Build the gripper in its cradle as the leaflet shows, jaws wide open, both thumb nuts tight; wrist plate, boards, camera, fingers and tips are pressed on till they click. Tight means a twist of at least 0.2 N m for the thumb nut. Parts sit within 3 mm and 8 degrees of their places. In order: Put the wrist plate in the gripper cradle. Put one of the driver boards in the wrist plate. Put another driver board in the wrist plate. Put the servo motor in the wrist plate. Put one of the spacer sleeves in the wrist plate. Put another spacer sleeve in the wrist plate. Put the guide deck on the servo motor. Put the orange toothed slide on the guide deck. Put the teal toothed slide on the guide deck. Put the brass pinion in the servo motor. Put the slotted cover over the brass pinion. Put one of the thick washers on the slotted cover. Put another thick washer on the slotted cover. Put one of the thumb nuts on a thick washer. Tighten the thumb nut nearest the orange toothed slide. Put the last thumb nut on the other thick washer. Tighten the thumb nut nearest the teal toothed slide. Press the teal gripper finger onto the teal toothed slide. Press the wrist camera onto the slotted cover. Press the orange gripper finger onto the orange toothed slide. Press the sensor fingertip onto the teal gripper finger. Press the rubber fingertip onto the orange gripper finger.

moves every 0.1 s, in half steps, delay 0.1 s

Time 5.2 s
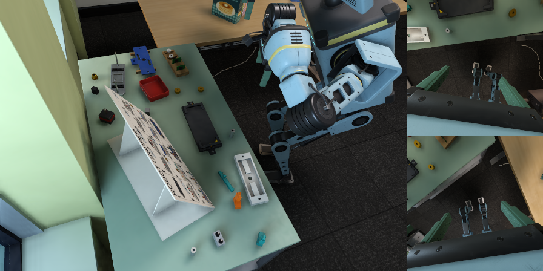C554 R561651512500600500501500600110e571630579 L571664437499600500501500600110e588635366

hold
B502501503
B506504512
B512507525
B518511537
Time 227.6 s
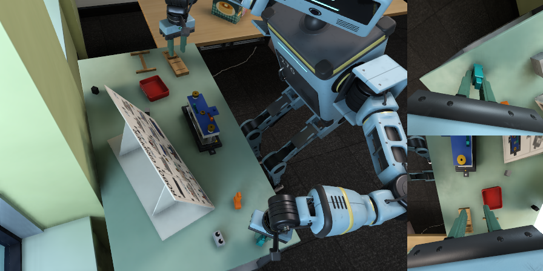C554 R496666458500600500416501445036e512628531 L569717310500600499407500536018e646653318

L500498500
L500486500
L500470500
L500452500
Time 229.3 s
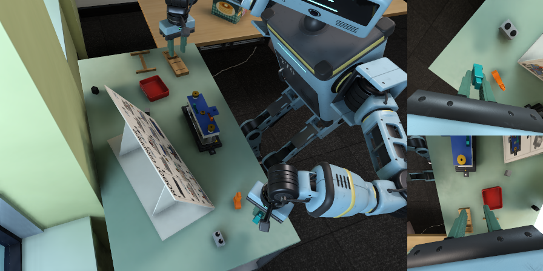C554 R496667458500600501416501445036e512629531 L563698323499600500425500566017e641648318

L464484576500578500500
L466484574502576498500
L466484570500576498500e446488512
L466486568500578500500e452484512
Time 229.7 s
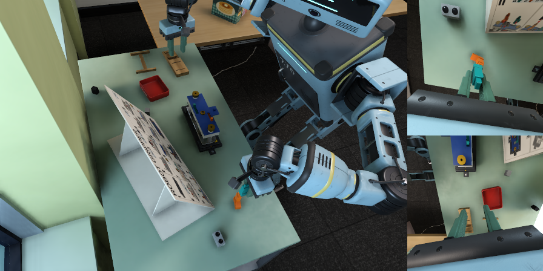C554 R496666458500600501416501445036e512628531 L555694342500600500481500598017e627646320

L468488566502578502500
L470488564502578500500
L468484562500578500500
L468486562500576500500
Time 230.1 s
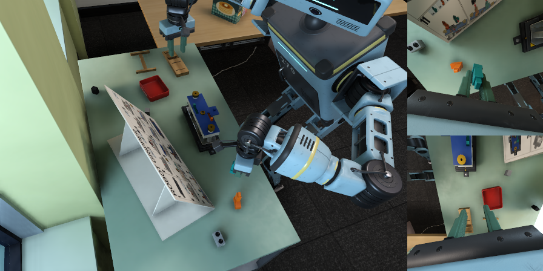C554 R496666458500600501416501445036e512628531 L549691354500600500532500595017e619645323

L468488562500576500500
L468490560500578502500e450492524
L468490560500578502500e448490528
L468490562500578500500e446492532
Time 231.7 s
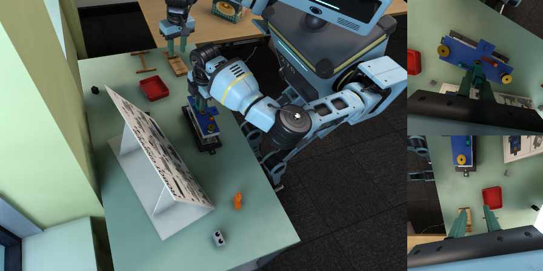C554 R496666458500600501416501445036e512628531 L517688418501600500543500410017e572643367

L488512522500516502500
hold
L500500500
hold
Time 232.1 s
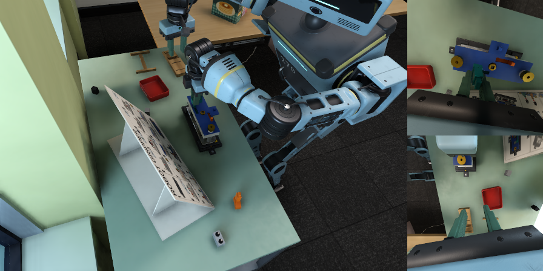C554 R496666458500600501416501445036e512628531 L515690423499600500534500406017e570644369

L500502500
L502508502500502498500
L504514504502502498500
L504516504
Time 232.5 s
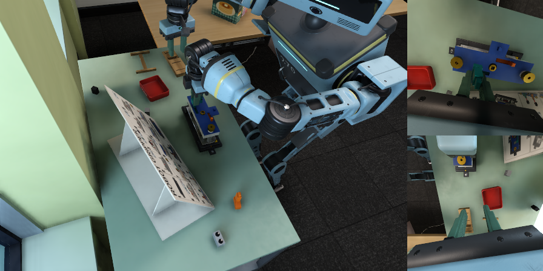C554 R496666458500600500416501445036e512628531 L515691423500600500533500406017e570645370

L502514500e500500496
L500514500
L498514500
L498516500
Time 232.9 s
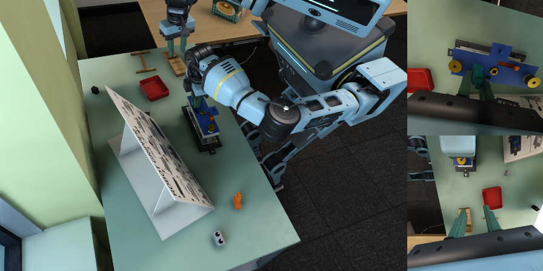C554 R496666458500600500416500445036e512629531 L515694423500600501533501406017e570646369

L500518500
L500512500
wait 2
L500504500
L500498500
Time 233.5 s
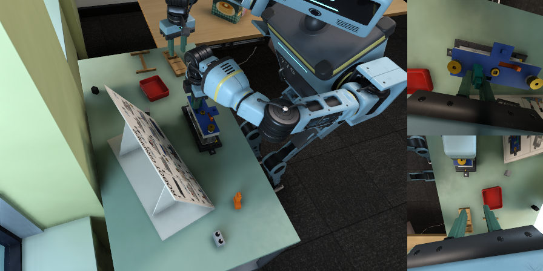C554 R496666458500600500416500445036e512628531 L515696423500600501533500406017e570647369

hold
hold
hold
L498498500500500500514
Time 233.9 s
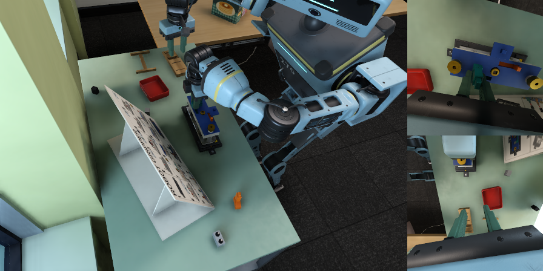C554 R496666458500600500416501445036e512628531 L515695423500600501533501406017e570647369

L498498500500500500512
hold
hold
L502488500
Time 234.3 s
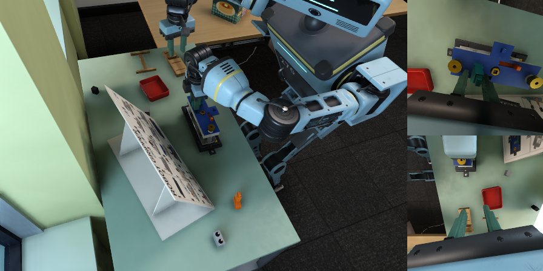C554 R496666458500600500416501445036e512628531 L515695423500600501533501406029e570647369

L502464500
L500444498
L498434500
L500436494500498500511
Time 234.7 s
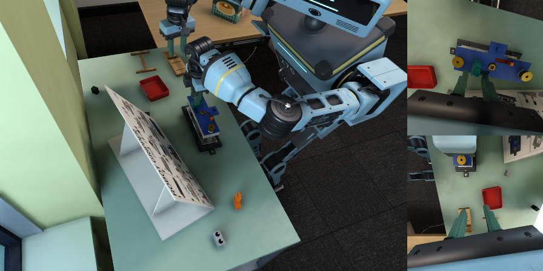C554 R496666458500600500416501445036e512628531 L515687423500600501533501406029e570643369

L502448482500496500500
L508468456500488500500e516480470
L518488424500480498500e530486444
L526500402500472500500
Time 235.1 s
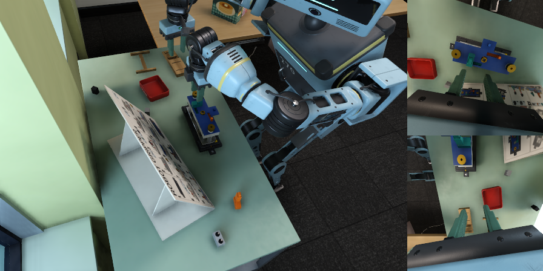C554 R496666459500600501416501445036e512628531 L517677414500600501541501409040e574637363

L532510396500466500500
L536516396500464498500
L538514398498460498500
L542516400498458500500e564508430
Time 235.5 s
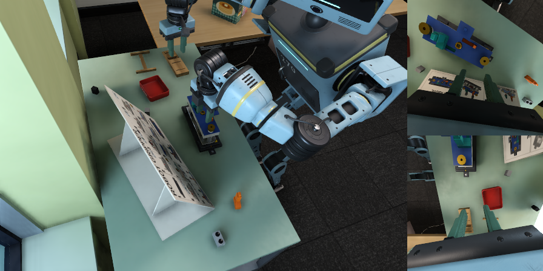C554 R496666458500600501416501445036e512627531 L524679391500600501564500423040e585640346

L544518400500454500500
L544520400500452498500
L542520400500450498500
L542522398500448500500
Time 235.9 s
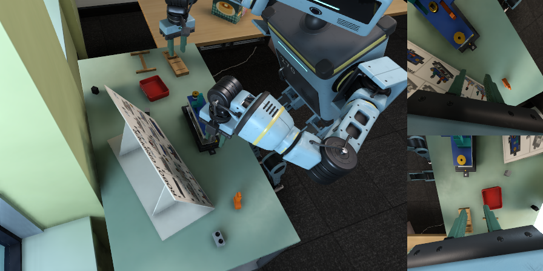C554 R496666458500600500416500445036e512628531 L532683372500600501585500447040e596642336

L538522398498448500500e566510460
L532520396498448500500e560504468
L524520394500446500500e550504476
L516520394500448500500
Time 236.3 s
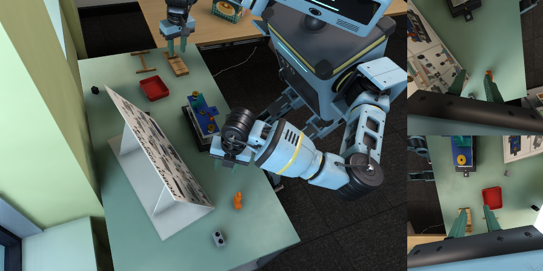C554 R496666458500600500416500445036e512628531 L539688346499600500599501489040e614645325

L510524392500452500500
L500526392498454500500
L490528394498458500500
L484536400498464500500
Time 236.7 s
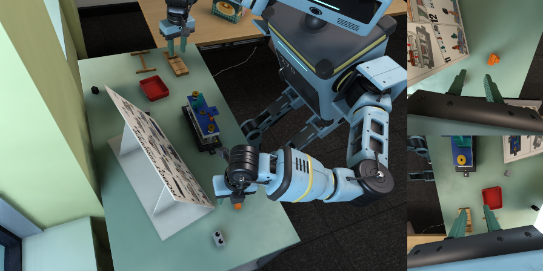C554 R496666458500600501416501445036e512628531 L540693326499600500598500520040e617647324

L480546410500472500500
L480552430498480500500
L486552458498488500500e478514510
L490538480
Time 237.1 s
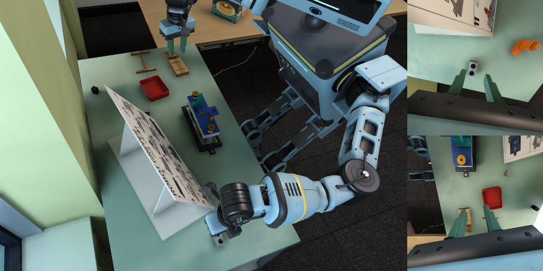C554 R496666458500600501416500445036e512628531 L536703308500600500592500539040e612650326

L494516494
hold
hold
hold
L500514502
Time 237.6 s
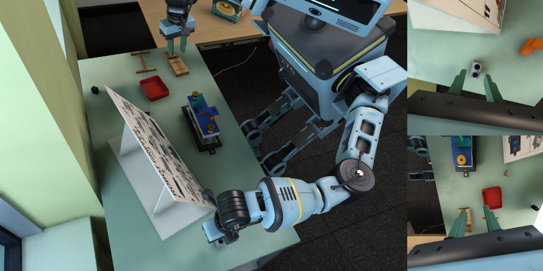C554 R496666458500600500416500445036e512628531 L535707307500600500592500540040e610652327

L502528504
L502536504
L502536502
L500528502
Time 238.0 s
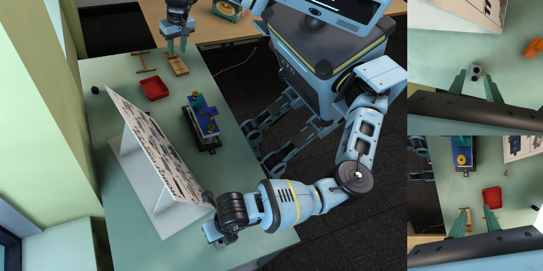C554 R496666458500600500416501445036e512628531 L536712307500600500592500540040e611654327

L500518500
L500508500
hold
hold
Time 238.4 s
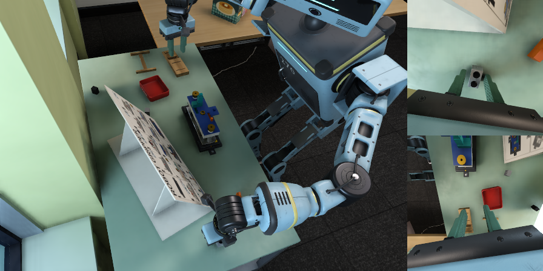C554 R496666458500600500416501445036e512628531 L536716308500600500592500540040e611656327

L500500500500500500471
hold
hold
hold
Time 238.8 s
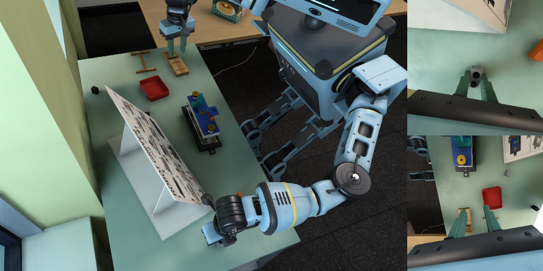C554 R496666458500600500416501445036e512628531 L536716308500600500592500540021e611656327

L500498500
L500486500
L500470500
L500452500
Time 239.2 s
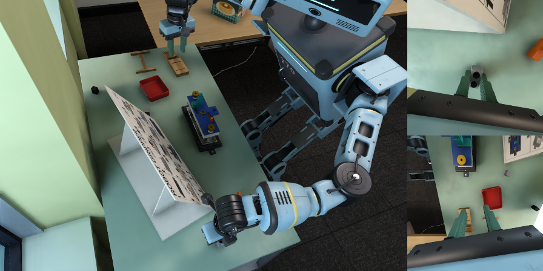C554 R496666458500600501416501445036e512628531 L536713308500600500592500540021e611655327

L500442500
L500446500
L498458500e498474500
L500478500
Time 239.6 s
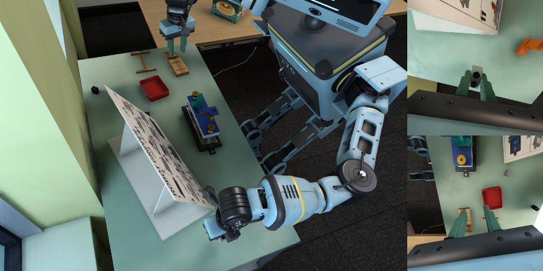C554 R496666458500600500416501445036e512628531 L536703308500600500592500540021e611651326

L500492500
hold
hold
L508488518
L518474540
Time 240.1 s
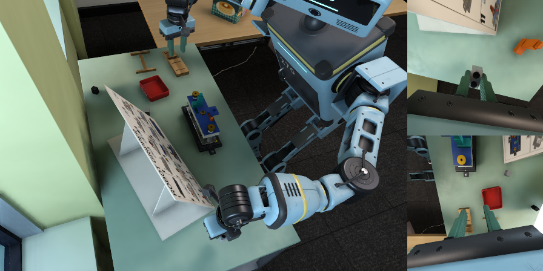C554 R496666458500600500416501445036e512628531 L536701308500600500592500540021e611649326

L526466566
L530468586502500500500
L526470598
L522474604502502498500
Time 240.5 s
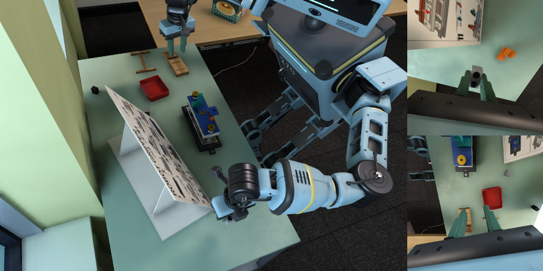C554 R496666458500600500416501445036e512628531 L541695321499600499592501540021e618648323

L514476608e502488500
L508478608502502500500
L500480610
L494482610
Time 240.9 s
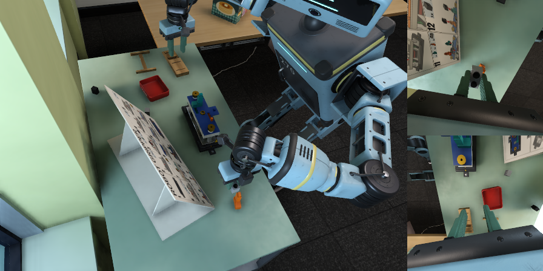C554 R496666458500600501416501445036e512628531 L545689346499600500592501539021e617645324

L488484608502502498500
L482486608e442486528
L478488606502502500500
L474490606
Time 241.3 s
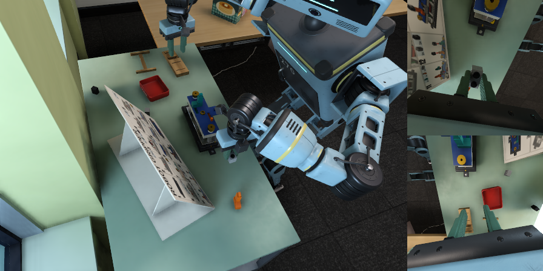C554 R496666458500600501416501445036e512628531 L542686367500600500593500538021e609644328

L472494606502502500500
L468494604
L470498604500502500500e432488558
L472502604500504500500e434490562
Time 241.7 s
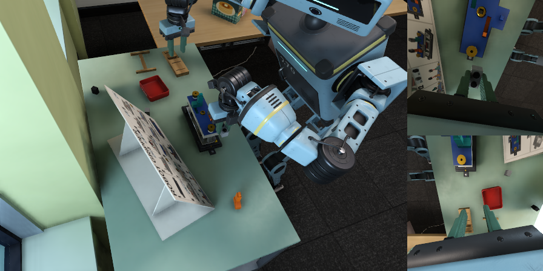C554 R496666458500600501416501445036e512628531 L536684393500600501593500537021e590642341

L478510604e440496564
L486518600
L496520578502502502500
L504526550
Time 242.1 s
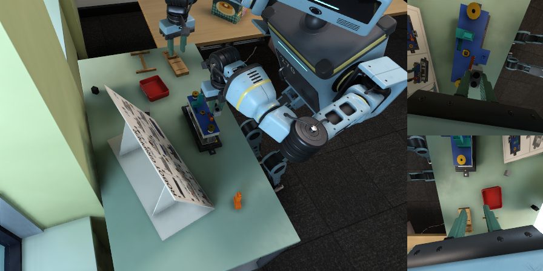C554 R496666458500600501416501445036e512628531 L532687415500600501594500535021e579642354

L504516522
L502506506
hold
hold
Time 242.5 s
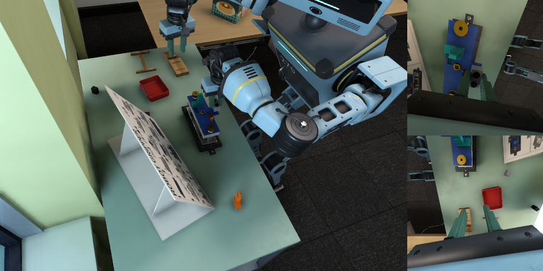C554 R496666458500600501416501445036e512628531 L533690419499600502594500534021e578644355

L500506500
L498512500
L498514500498500502500
L500512500
L502514500500500500500
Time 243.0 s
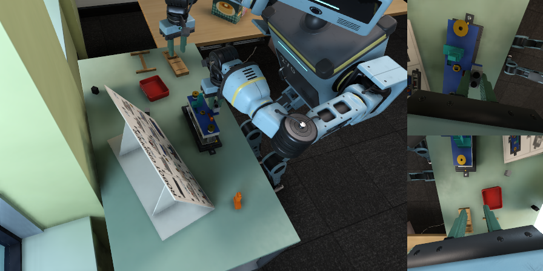C554 R496666458500600501416501445036e512628531 L533691419499600501594501534021e578645355

L500516500
L500516500
L500514500
L500510500
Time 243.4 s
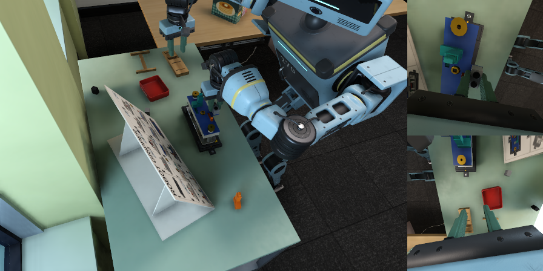C554 R496666458500600500416500445036e512628531 L533695419499600501594501534021e578646355

hold
hold
L500504500
L500498500
L500496500
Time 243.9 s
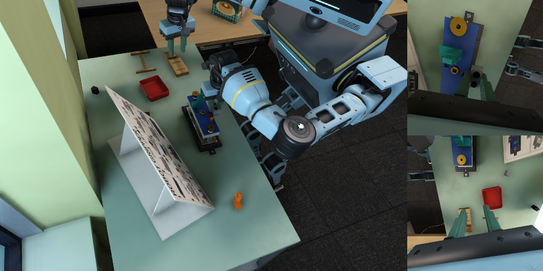C554 R496666458500600501416501445036e512628531 L533695419499600501594501534021e578646355

hold
hold
L500496500502500500514
L500496500502500500512
hold
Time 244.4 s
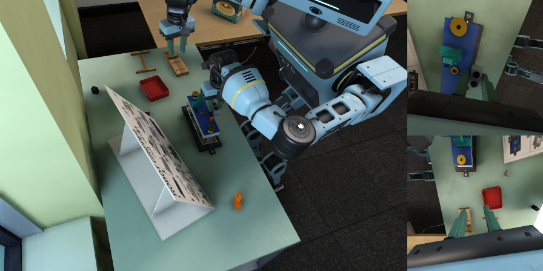C554 R496666458500600500416500445036e512628531 L533694419499600502594500534033e578646355

hold
L500490500
L500470500
L502458492
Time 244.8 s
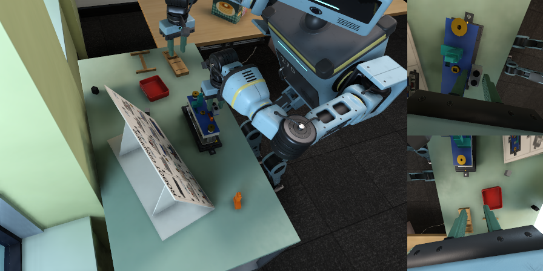C554 R496666458500600501416501445036e512628531 L533691419499600502594501534033e578645355

L506462476498502500505e512474484
L510476452498504500500e526482466
L518488424500506500500e542494448
L524496406500508500500
